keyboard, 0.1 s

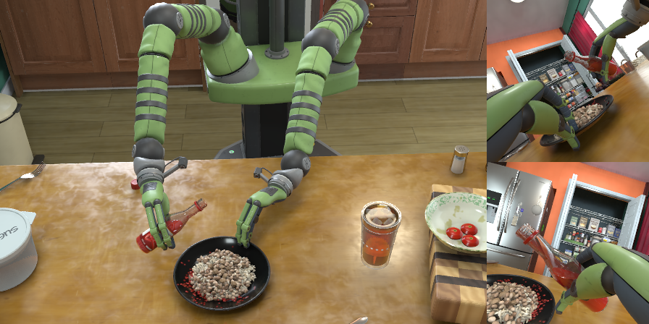R -209 1056 1021, 28 73 -63, -12 -62 -78, 22, tips 14 25 148, 22 65 143, 6 58 144. L -32 1112 1071, -37 69 -62, 35 72 60, 8, tips 15 -26 147, 23 -49 144, 6 -50 144. Camera 1139, -2 63 78, 100 3 0

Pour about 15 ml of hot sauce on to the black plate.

R> d1 r1 w16 i1 l4 x15 L> x8
